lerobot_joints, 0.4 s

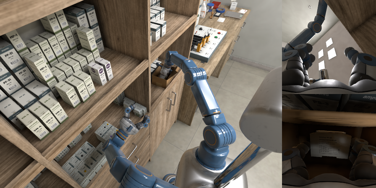R joints 50 47 -7 44 6 64 43, 437 -684 35, 26 0 -97, -18 -98 -5, 86, tips 0 -53 116, 15 56 117, -16 56 117. L joints -7 54 9 90 79 94 92, 432 -132 258, -40 -84 37, 76 -7 65, 70, tips 0 47 116, 15 -46 118, -15 -46 118. Torso joints 154. Camera 231 316 948, 25 -62 -74, -94 -33 -5
{"right_j1.pos": 50.0, "right_j2.pos": 47.2, "right_j3.pos": -6.6, "right_j4.pos": 44.1, "right_j5.pos": 6.2, "right_j6.pos": 63.9, "right_j7.pos": 43.0, "right_grip.pos": 75, "right_thumb_x.pos": 0.0, "right_thumb_y.pos": -53.0, "right_thumb_z.pos": 115.6, "right_index_x.pos": 14.7, "right_index_y.pos": 55.7, "right_index_z.pos": 117.5, "right_middle_x.pos": -15.8, "right_middle_y.pos": 56.1, "right_middle_z.pos": 117.4, "left_j1.pos": -7.1, "left_j2.pos": 53.6, "left_j3.pos": 8.9, "left_j4.pos": 89.7, "left_j5.pos": 79.0, "left_j6.pos": 94.1, "left_j7.pos": 91.9, "left_grip.pos": 61, "left_thumb_x.pos": 0.0, "left_thumb_y.pos": 46.9, "left_thumb_z.pos": 115.7, "left_index_x.pos": 15.1, "left_index_y.pos": -45.7, "left_index_z.pos": 117.6, "left_middle_x.pos": -15.3, "left_middle_y.pos": -45.8, "left_middle_z.pos": 117.6, "t1.pos": 153.6}

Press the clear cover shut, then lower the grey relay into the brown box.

{"right_j1.pos": 50.0, "right_j2.pos": 47.2, "right_j3.pos": -6.7, "right_j4.pos": 44.2, "right_j5.pos": 6.2, "right_j6.pos": 63.8, "right_j7.pos": 43.0, "right_grip.pos": 89, "right_thumb_x.pos": 0.0, "right_thumb_y.pos": -62.5, "right_thumb_z.pos": 115.6, "right_index_x.pos": 14.7, "right_index_y.pos": 61.1, "right_index_z.pos": 117.6, "right_middle_x.pos": -15.3, "right_middle_y.pos": 61.4, "right_middle_z.pos": 117.5, "left_j1.pos": -7.1, "left_j2.pos": 53.6, "left_j3.pos": 8.9, "left_j4.pos": 89.7, "left_j5.pos": 79.0, "left_j6.pos": 94.1, "left_j7.pos": 91.9, "left_grip.pos": 61, "left_thumb_x.pos": 0.0, "left_thumb_y.pos": 47.2, "left_thumb_z.pos": 115.7, "left_index_x.pos": 15.0, "left_index_y.pos": -45.3, "left_index_z.pos": 117.5, "left_middle_x.pos": -15.4, "left_middle_y.pos": -45.8, "left_middle_z.pos": 117.6, "t1.pos": 153.6}
